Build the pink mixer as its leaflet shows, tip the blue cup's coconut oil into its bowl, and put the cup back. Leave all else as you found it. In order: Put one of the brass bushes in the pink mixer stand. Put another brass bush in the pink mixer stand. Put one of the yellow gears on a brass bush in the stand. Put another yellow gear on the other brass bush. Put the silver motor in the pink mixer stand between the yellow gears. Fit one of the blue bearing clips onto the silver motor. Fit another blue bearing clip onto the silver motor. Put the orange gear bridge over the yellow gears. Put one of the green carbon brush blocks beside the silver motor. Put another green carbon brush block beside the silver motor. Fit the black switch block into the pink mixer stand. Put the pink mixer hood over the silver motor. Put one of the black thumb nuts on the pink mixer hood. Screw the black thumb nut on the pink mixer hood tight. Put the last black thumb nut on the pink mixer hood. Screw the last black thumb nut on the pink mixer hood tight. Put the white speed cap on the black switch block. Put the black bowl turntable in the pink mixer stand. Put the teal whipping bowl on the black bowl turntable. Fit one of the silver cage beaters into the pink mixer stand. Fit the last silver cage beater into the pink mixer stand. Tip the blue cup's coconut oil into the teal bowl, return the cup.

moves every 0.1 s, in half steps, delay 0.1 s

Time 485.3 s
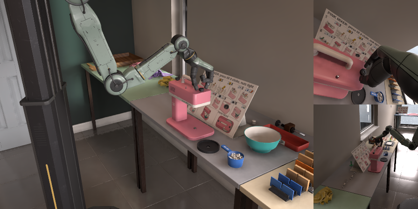C523 R552615588500600501595500530018t519530648i520582650m508552589r486549579e451597555

R512440494512496507500t501507499i501493499m500500499r500500499
R523434490527494514500t500502500i500498500m500500501r500500501
R534430486541490520500t500504499i500495499m499500500r501500500
R537430479547488522500t499498501i499502501m500500501r500500501
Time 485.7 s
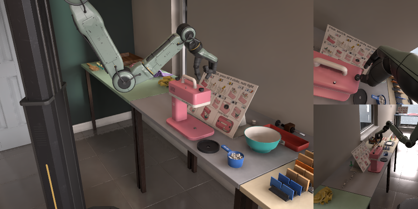C523 R556601587490598520593503536012t520534648i521578650m508552589r487549580e465592552

R537432476549486521500t500502500i500497500r500500499
R531434474548486520500t500498501i500502501r499500500
R522434472540488517500i500501500
R517442472530492511500r500500501
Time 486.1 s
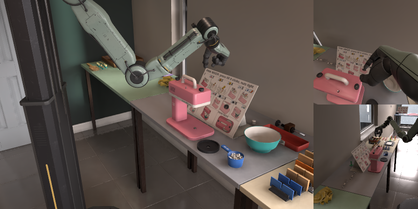C523 R562585583472583549589502546013t520533649i521579650m508552590r486549579e480584543

R509454476521494506500
R502470484513496503500
hold
R500498500
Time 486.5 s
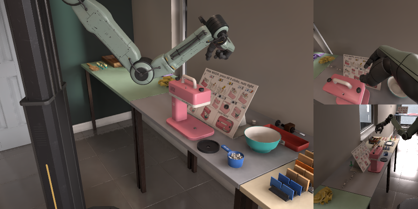C523 R563578580469576556587500549014t520533649i521579650m508552590r486549580e483581539

hold
R500500500
B502500500
B509500500
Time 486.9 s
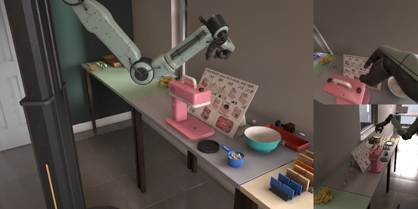C523 R563578580469577556587500549014t520533649i521579650m508552590r486549580e484581539

B519500500
B529500500
B538500500
B545500500
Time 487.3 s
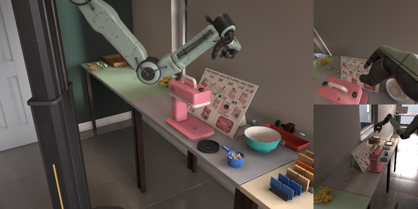C523 R575578579469577556587500549014t520533649i521579650m508552590r486549580e496581539

B550500500
B554500500
B557500500
B558500500
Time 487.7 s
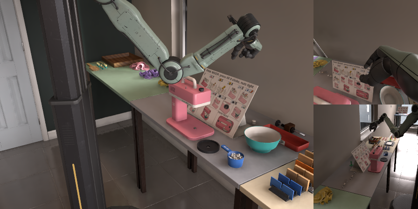C523 R599578579469577556587500549014t520533649i521579650m508552590r486549580e520581538

B557500500
B554500500
B549500500
B543500500
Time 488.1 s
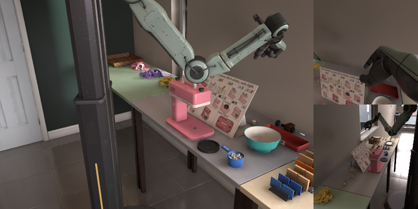C523 R624578579468576556587500549014t520533649i521579650m508552590r486549580e544581538

B535500500
B527500500
B517500500
B507500500
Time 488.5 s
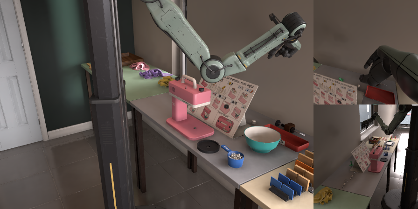C523 R637578579468576556587500549014t520533649i521579650m508552590r486549580e556581538

hold
hold
hold
hold
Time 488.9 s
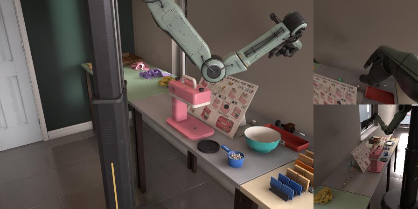C523 R636578579469577556587500549014t520533649i521579650m508552590r486549580e556581538

hold
hold
hold
hold
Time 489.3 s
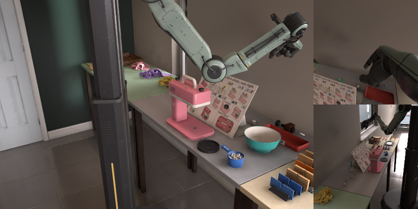C523 R636578579469577556587500549014t520533649i521579650m508552590r486549580e556581538

hold
hold
R502504501
R500510500e500510500
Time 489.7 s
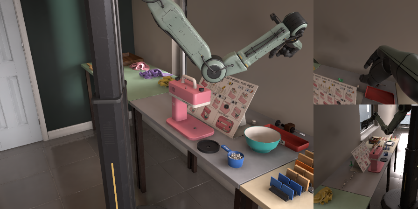C523 R636578579469577556587500549014t520533649i521579650m508552590r486549580e556581538

R498518499e500520500
R498526499e501528498
R500534500e500536500
R502542501e500540500
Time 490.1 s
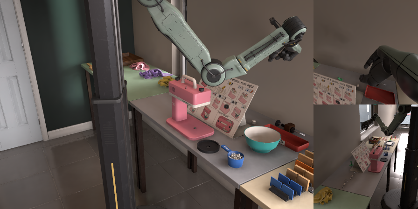C523 R636584579469577556587500549014t520533649i521579650m508552590r486549580e556587538

R502548501e497542500
R500548500e497542500
R498544499e497542500
R500540500e500540500
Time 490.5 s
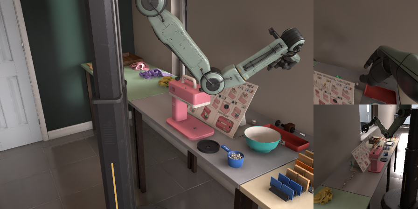C523 R636595579469577556587500549014t520533649i521579650m508552590r486549580e556597538

R500538500e500540500
R500538500e500540500
R500540500e500540500
R500538500e500540500
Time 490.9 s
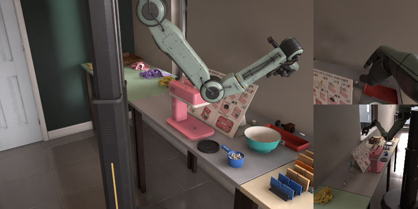C523 R636604579469577556587500549014t520533649i521579650m508552590r486549580e556606538

R500540500e500540500
R500540500e500540500
R500542500e500540500
R500540500e500540500
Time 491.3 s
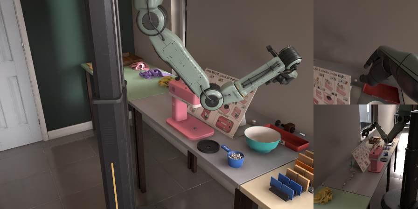C523 R636613579469577556587500549014t520533649i521579650m508552590r486549580e556615538

R500538500e500540500
R500538500e500540500
R500538500e500540500
R500540500e500540500
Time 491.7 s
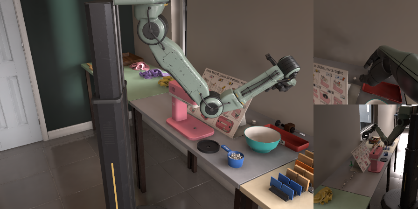C523 R636622579469577556587500549014t520533649i521579650m508552590r486549580e556624538

R500540500e500540500
R500540500e500540500
R500540500e500540500
R500540500e500540500
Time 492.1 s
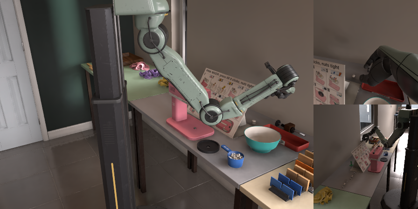C523 R636631579469577556587500549014t520533649i521579650m508552590r486549580e556633538

R500540500e500540500
R500538500e500540500
R500538500e500540500
R500540500e500540500
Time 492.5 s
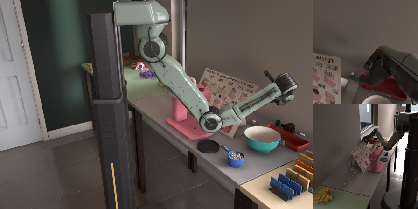C523 R636640579469577556587500549014t520533649i521579650m508552590r486549580e556642538

R500540500e500540500
R500538500e500540500
R499536502e500540500
R500532500e503538500
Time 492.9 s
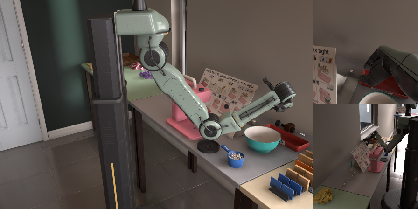C523 R636648579469577556587500549014t520533649i521579650m508552590r486549580e556650538

R500526500e506534499
R500518500e503522500
Re500510500
hold
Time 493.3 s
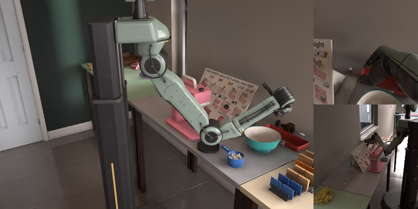C523 R636652579469576556587500549014t520533649i521579650m508552590r486549580e557656538

hold
hold
hold
R504512514500494500500
R509522530500486500500
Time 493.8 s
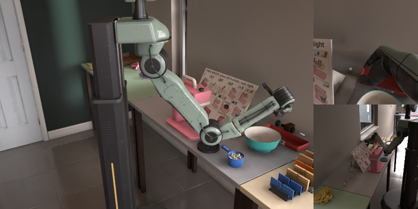C523 R637654581467576555585500552014t520533649i521579650m508552590r486549580e557655538

R514530547499478502500
R517538559499470502500
R514542570502464501500
R510546577502464501500
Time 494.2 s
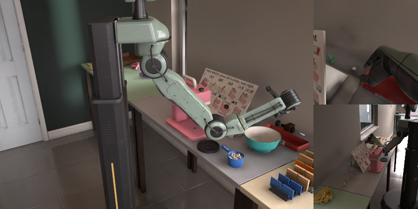C523 R639661592455576547573501569014t520533649i521579650m508552590r486549580e565649544

R505546581500466500500
R502546578500468497500
R494540569499476494500
R490534558499486494500
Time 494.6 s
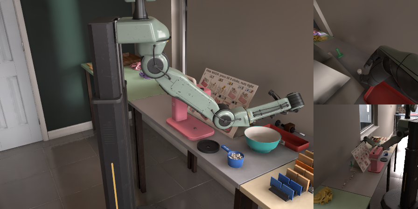C523 R639671609445576535554501584014t520533649i521579650m508552590r486549580e572641553

R488524541500494497500
R489516527
R494508513500500500500
hold
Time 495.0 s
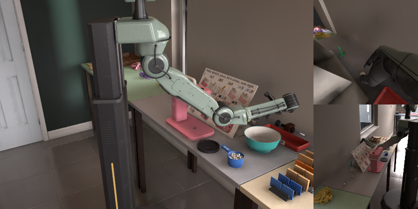C523 R636675615444576533551500586014t520533649i521579650m508552590r486549580e571642557

R500500500
hold
R499502502
R492514507501500498500
R485528509
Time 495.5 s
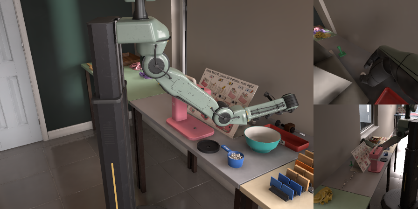C523 R636676616445577533551500586014t520533649i521579650m508552590r486549580e571642557

R489534507
R498530503
R500518500
hold
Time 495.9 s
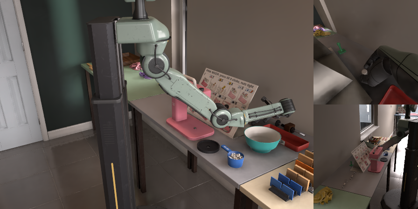C523 R634682617445576533551500586014t520533649i521579650m508552590r486549580e569644557

hold
Rt499502500i500498500
Rt499505500i501495500
Rt499506500
Ri501495500
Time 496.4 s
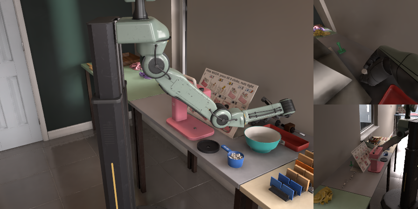C523 R634682617445577533551500586009t521536649i521576650m508552590r486549580e569644557

Ri500497500
Rt499506498i500493498m500500499r500500499
Rt500513496i502487496m500500496r500500496
Rt501518494i503483494
Rt500513496i502489496m500500496r500500496
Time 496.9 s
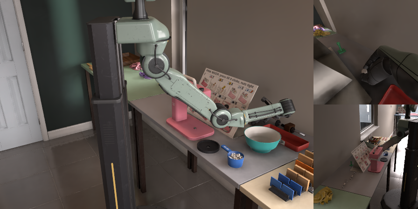C523 R634682617445577533551500586006t521538649i521573650m508552587r486549578e569644557

Rt499507498i500494498m500500496r500500497
Rm500500496r500500497
Ri501493498m500500496r500501497
Rm500500496r500501497
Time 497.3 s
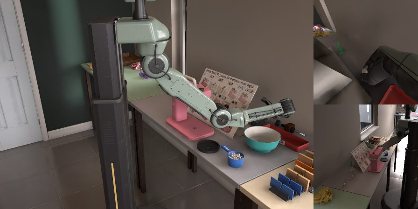C523 R634682617445577533551500586006t521538648i521574650m508552582r486549574e569644557

hold
Rm500500496r500501497
hold
R501502498
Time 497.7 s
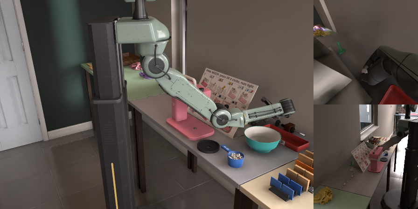C523 R634682617445577533551500586006t521538648i521574650m509553578r486550570e569644557

Rm500502499r500501498
Ri501492498
Rt499509497i501490497
Rt500511497i502488496
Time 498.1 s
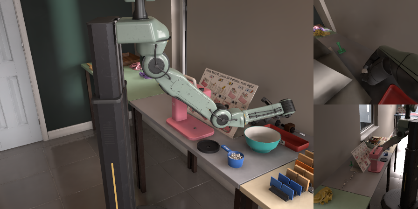C523 R635682617445577533551500586007t521538648i521574650m509554576r486551568e569644557

R500494500t500514496i502485495
R500482500t500516496i502484495
R502472497t500510497i501490497
R507466488t500506498i501493498
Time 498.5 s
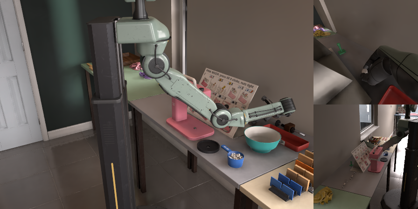C523 R635679616445577533551500586007t520538648i521574650m509554576r486551568e569644557

R511462473
R515460458499504502500t501507498
R514454447499508504500i501493498
R509448438498512506500
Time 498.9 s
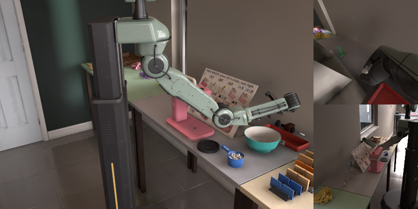C523 R638668606445576535555501583008t520538648i521574650m509554576r486551568e571642553

R505444433498518506500t501508498
R501444432498522506500
R498444432500526503500t501510498i501491498
R494444431501532498500t502512497i502489497
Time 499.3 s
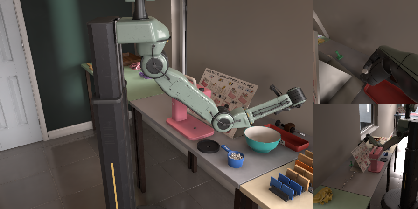C523 R639657593450575543568503573007t520538648i521574650m509554576r486551568e569645545

R490446433501536496500t502513497i502487496
R486452440501534496500t502514496i503485495
R485462452501528496500t502516495i503483494
R487470464501520498500
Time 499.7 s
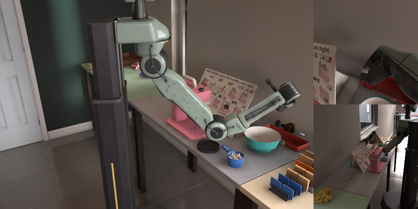C523 R636647580466577554585500553007t520539648i522573650m509554576r486551568e561652538

R492480478500512500500
hold
R498500499t501513496i501486496
Rt501508498i500492498m500500499
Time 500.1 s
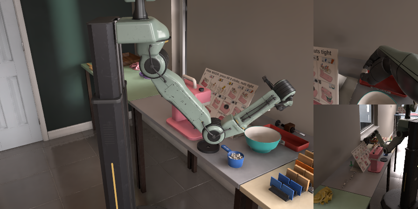C523 R635644577469577556587499549006t520539648i521573650m509554576r486551568e559653537

Rt501506498i500494498
Rt501506499i501493498 B500500497
B500500490
B500500479
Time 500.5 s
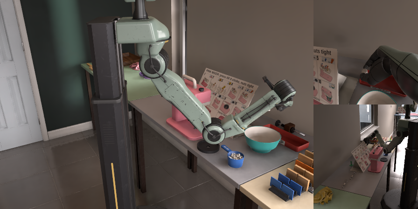C523 R636644575470577556588500548008t521538649i521574650m509554575r486551568e559653536

B500500468
R500500497 B500500458
R500500497 B500500451
B500500445
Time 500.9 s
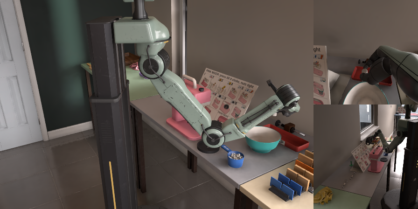C523 R638644555477577560593500537008t521538649i521574650m509554575r486551568e557653525

B500500441
B500500439
R500500497 B500500440
B500500442
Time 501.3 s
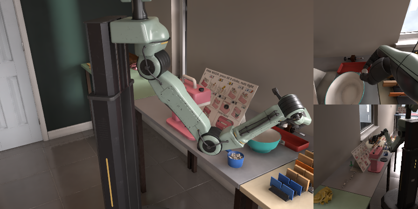C523 R637644524488577563598500519008t521538649i521574650m509554575r486551568e552653510

B500500446
B500500452
R500500503 B500500460
B500500469
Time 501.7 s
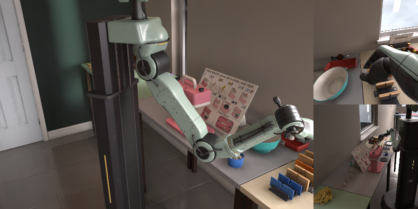C523 R632644500498577564600499504008t521538649i521574650m509554575r486551568e546653499

R500500503 B500500480
B500500491
R502500504 B498500499
B493500501
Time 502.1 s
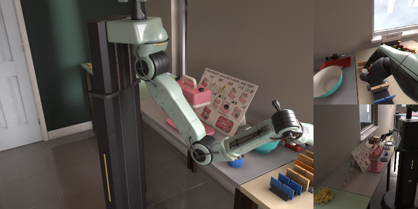C523 R630644495500577564600500500008t521538649i521574650m509554575r486551568e544653497

R499498502 B487500501
B482500500
B477500500
B471500500
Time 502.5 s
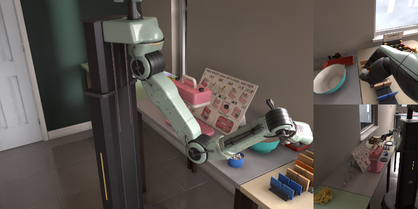C523 R623644499500577564600500500008t521538649i521574650m509554575r486551568e537653501

B466500500
B461500500
B457500500
B453500500
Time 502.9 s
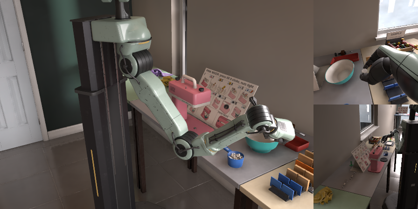C523 R608644507500577564600500500008t521538649i521574650m509554575r486551568e522653509

B450500500
B446500500
B443500500
B441500500
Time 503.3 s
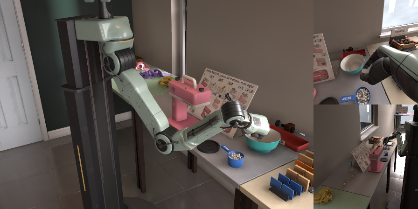C523 R588644519500577564600500500008t521538649i521574650m509554575r486551568e502653521

B439500500
B437500500
B436500500
B435500500
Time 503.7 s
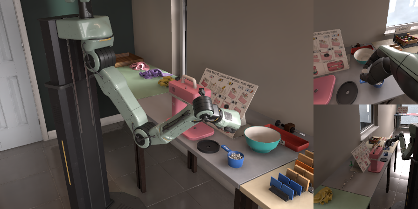C523 R564644533500577564600500500008t521538649i521574650m509554575r486551568e478653535

B436500500
B437500499
B437500499
B439500500
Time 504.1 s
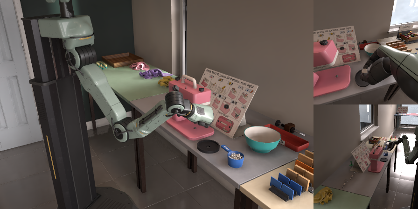C523 R539644547500577564600500500008t521538649i521574650m509554575r486551568e453653549

B441500500
B444500500
B447500500
B450500500
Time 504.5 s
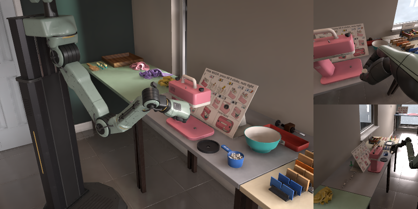C523 R517644560501577564600499500008t521538649i521574650m509554575r486551568e431653562

B453500500
B457500500
B462500500
B467500500
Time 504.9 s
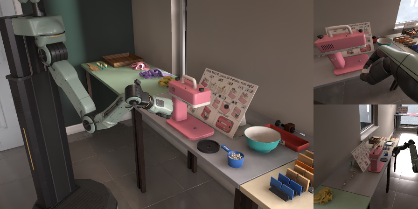C523 R500644570501577564600499500008t521538649i521574650m509554575r486551568e414653572

B472500500
B478500500
B483500500
B488500500
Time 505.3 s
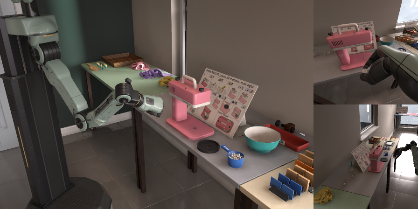C523 R491644575501577564600499500008t521538649i521574650m509554575r486551568e405653577

B494500500
hold
hold
R519490505502504501500
